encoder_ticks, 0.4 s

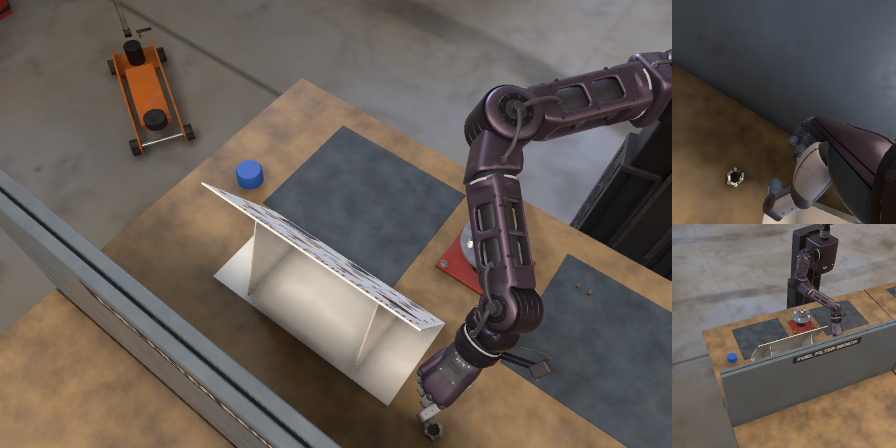R joints 98 53 -115 84 60 -55 73, 600 -339 143, 0 0 -100, 89 -46 0, 30, tips 13 10 91, 13 69 91, 5 37 63, -8 33 56, -18 33 50. Torso joints 738. Base. Camera 873 -394 974, -50 -22 -84, -40 91 0
3158,2656,737,2999,2726,1422,2879,30,13,10,91,13,69,91,5,37,63,-8,33,56,-18,33,50,738,0,0,2048

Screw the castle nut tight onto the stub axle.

3045,2624,741,2941,2647,1499,2947,30,13,10,90,12,70,91,5,37,63,-8,34,55,-18,33,50,738,0,0,2048
